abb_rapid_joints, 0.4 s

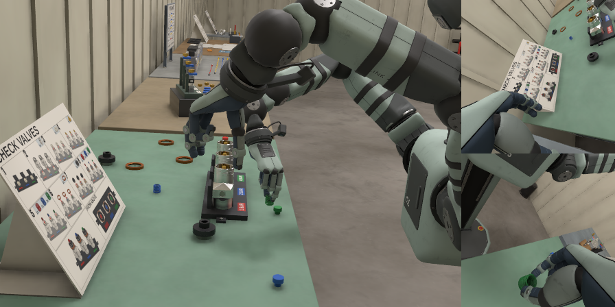R joints 136 25 44 98 16 -60 -108, 430 -65 105, 0 -1 -100, -49 87 -1, 7, tips 13 26 105, 13 56 105, 5 37 56, -8 35 50. L joints 162 35 28 65 59 -62 -90, 503 347 315, -1 0 -100, -82 57 1, 66, tips 13 0 105, 20 -79 106, 5 -78 106, -8 -34 55. Torso joints 621. Base. Camera 409 1093 547, 10 -95 -29, -99 -12 5
T_ROB_R: MoveAbsJ [136.4,25.0,43.9,98.2,16.0,-60.3,-107.7], vmax, fine, tool0;
T_ROB_R: g_MoveTo 7.3;
T_ROB_R: Set_thumb [12.7,26.3,104.6];
T_ROB_R: Set_index [13.0,55.6,105.0];
T_ROB_R: Set_middle [5.5,36.9,56.1];
T_ROB_R: Set_ring [-8.1,35.1,49.7];
T_ROB_L: MoveAbsJ [161.9,35.4,28.0,64.9,59.0,-61.7,-89.9], vmax, fine, tool0;
T_ROB_L: g_MoveTo 66.2;
T_ROB_L: Set_thumb [12.7,0.3,104.7];
T_ROB_L: Set_index [20.1,-78.7,105.6];
T_ROB_L: Set_middle [5.1,-78.2,105.7];
T_ROB_L: Set_ring [-8.2,-33.8,55.3];
Set_torso [620.8];
Set_base [0.0,0.0,0.0];

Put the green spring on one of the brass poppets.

T_ROB_R: MoveAbsJ [144.7,35.0,36.0,93.8,21.1,-62.8,-102.6], vmax, fine, tool0;
T_ROB_R: g_MoveTo 0.0;
T_ROB_R: Set_thumb [12.8,31.4,103.5];
T_ROB_R: Set_index [12.8,51.0,104.1];
T_ROB_R: Set_middle [5.4,36.9,56.0];
T_ROB_R: Set_ring [-8.0,35.2,49.6];
T_ROB_L: MoveAbsJ [161.8,35.4,28.0,64.8,59.0,-61.8,-89.9], vmax, fine, tool0;
T_ROB_L: g_MoveTo 65.9;
T_ROB_L: Set_thumb [12.8,0.1,104.8];
T_ROB_L: Set_index [20.1,-78.8,105.6];
T_ROB_L: Set_middle [5.1,-78.3,105.7];
T_ROB_L: Set_ring [-8.2,-33.6,55.2];
Set_base [0.2,-0.1,0.0];
